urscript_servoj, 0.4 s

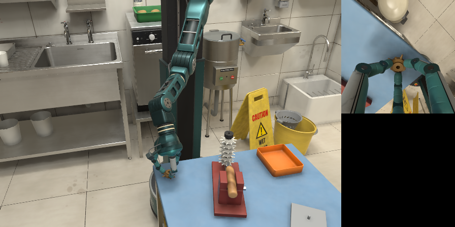R joints 43 40 44 32 -55 127, 531 -347 888, 1 0 -100, -100 4 -1, 28, tips 0 -22 153, 19 11 153, -19 11 152. Torso joints 789. Base. Camera 1275 -638 1591, -80 33 -50, 39 92 -2
servoj([0.7574, 0.6935, 0.7721, 0.5562, -0.9614, 2.2228])
rq_move(207)
set_thumb([0.000, -0.022, 0.153])
set_index([0.019, 0.011, 0.153])
set_middle([-0.019, 0.011, 0.152])
set_torso([0.789])
set_base([0.000, 0.000, 0.0000])

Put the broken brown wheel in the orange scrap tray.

servoj([0.7571, 0.6936, 0.7709, 0.5567, -0.9610, 2.2225])
rq_move(244)
set_thumb([0.000, -0.017, 0.153])
set_index([0.014, 0.008, 0.153])
set_middle([-0.015, 0.009, 0.152])
set_base([0.000, 0.000, 0.0001])
